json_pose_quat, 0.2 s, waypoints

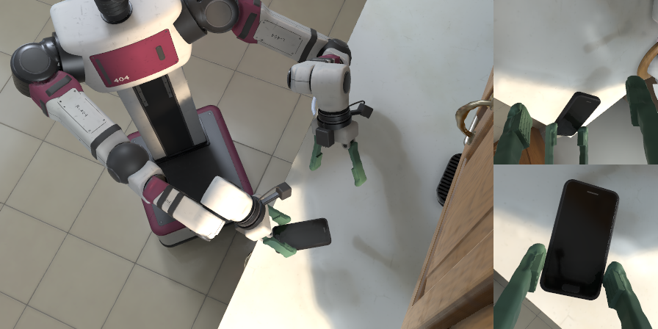R 581 167 94, 31 46 -83, 95 -22 24, 63. L 508 317 149, 56 -14 -82, 73 55 40, 100. Camera 921 54 1355, -38 7 -92, 35 93 -8
{"right": {"position": [0.581, 0.167, 0.094], "rotation": [0.076, -0.729, -0.620, -0.280], "gripper": 0.063}, "left": {"position": [0.508, 0.317, 0.149], "rotation": [0.292, 0.468, 0.830, 0.079], "gripper": 0.100}}

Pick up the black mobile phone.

{"right": {"position": [0.582, 0.187, 0.099], "rotation": [0.052, -0.624, -0.713, -0.316], "gripper": 0.054}, "left": {"position": [0.518, 0.300, 0.158], "rotation": [0.311, 0.555, 0.767, 0.084]}}
